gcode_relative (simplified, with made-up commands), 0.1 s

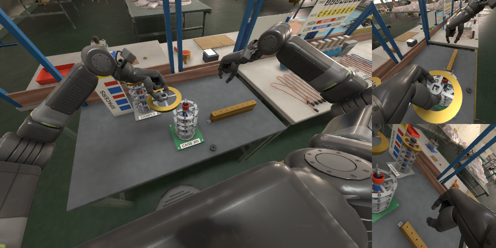R 470 -376 337, 5 2 -100, 94 34 5, 11, tips 15 28 125, 15 66 126, 6 43 74, -10 40 66, -21 39 59. L 446 -78 346, -38 -33 -86, -67 74 1, 15, tips 15 -26 124, 16 -68 125, 6 -45 63, -10 -42 56, -22 -41 51. Base. Head -21 54. Camera 65 -28 685, 53 -21 -82, -36 -93 0

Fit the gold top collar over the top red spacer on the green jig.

T1 G91 G1 X0.1 Y-0.3 Z-0.1 A0.0 B0.0 C0.0 S10.6
T2 G91 G1 X1.3 Y-17.7 Z1.3 A-0.5 B-0.1 C0.5 S0.0
